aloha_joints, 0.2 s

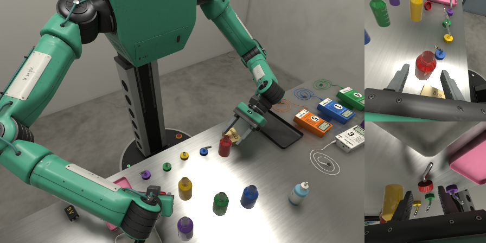R joints 58 53 -79 84 -69 85 70, 508 -289 46, -46 45 -76, -70 -71 0, 49. L joints 25 32 -41 106 -100 69 -52, 495 46 76, -5 -77 -64, -100 6 0, 61. Torso joints 711. Camera 834 -429 711, -57 42 -70, 61 79 -2
[0.445, 0.563, -0.721, 1.850, -1.749, 1.207, -0.908, 0.56, 1.013, 0.918, -1.380, 1.471, -1.202, 1.490, 1.217, 0.45, 0.711]

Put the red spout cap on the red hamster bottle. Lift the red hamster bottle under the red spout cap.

[0.431, 0.528, -0.749, 1.822, -1.789, 1.179, -0.915, 0.54, 0.989, 0.915, -1.387, 1.482, -1.212, 1.458, 1.222, 0.45, 0.712]
